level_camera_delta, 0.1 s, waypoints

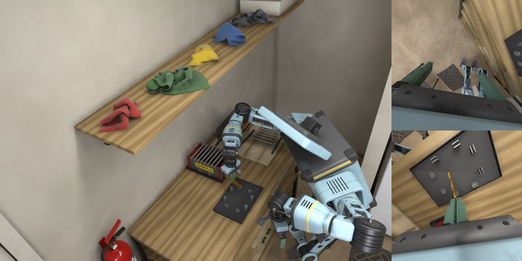R 36 1309 1180, 1 100 1, -77 1 -64, 3. L 198 1190 733, 0 100 0, -11 0 99, 110. Base. Camera 2275, -8 62 78, 99 14 0

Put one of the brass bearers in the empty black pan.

R485552415499472500497 L499500500 B500500500
